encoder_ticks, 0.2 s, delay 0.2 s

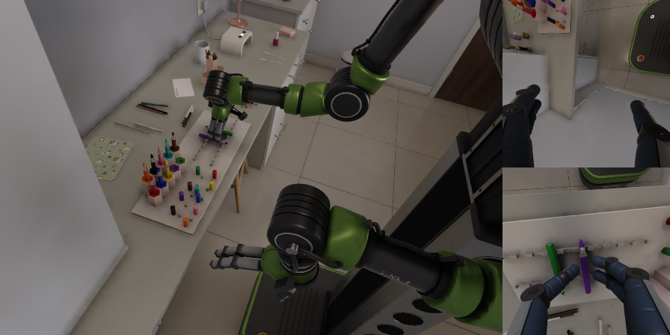R joints 0 6 75 -37 -80 -82, 511 -278 50, 8 7 -99, 0 100 7, 17, tips 0 -18 146, 12 16 147, -12 16 146. L joints 1 -42 140 0 -110 0, 246 222 206, 47 0 -88, -88 0 -47, 126, tips 0 75 145, 12 -74 147, -12 -74 147. Torso joints 740. Base. Camera 231 463 785, 13 -65 -75, -95 -31 11
2051,2122,2904,1631,1140,1113,17,0,-18,146,12,16,147,-12,16,146,2054,1573,3637,2048,798,2042,126,0,75,145,12,-74,147,-12,-74,147,740,0,0,2048

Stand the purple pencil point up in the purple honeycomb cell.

2054,2133,2851,1629,1181,1121,17,0,-18,146,12,17,147,-12,16,146,2054,1572,3637,2048,799,2042,126,0,75,145,12,-74,147,-12,-74,147,740,0,0,2048
